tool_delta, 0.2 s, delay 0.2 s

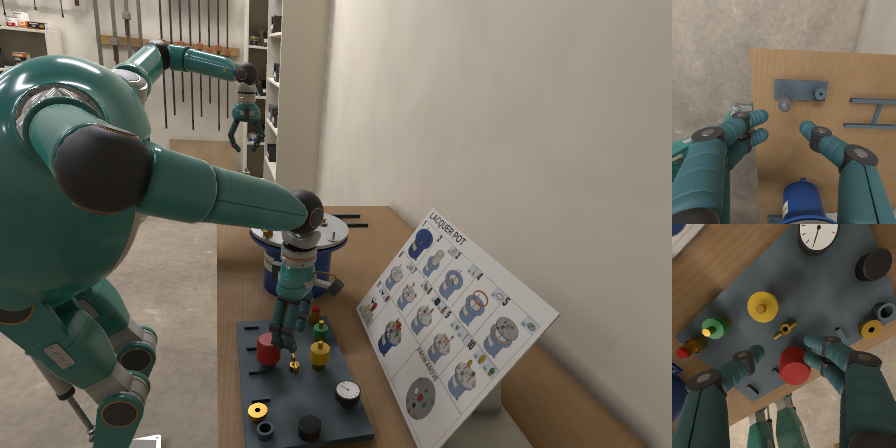R -33 470 639, 1 100 0, -33 0 -94, 44, tips 0 -31 146, 12 30 147, -12 30 147. L -276 312 1424, 1 100 0, 97 -1 24, 34, tips 0 26 145, 12 -25 147, -12 -25 146. Base. Camera 561, 3 37 93, 100 -9 0

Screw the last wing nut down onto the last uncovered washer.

R500501516500501501501t500500500i500500500m500500500 L500500500500500500499t500500500i500500499m500500500
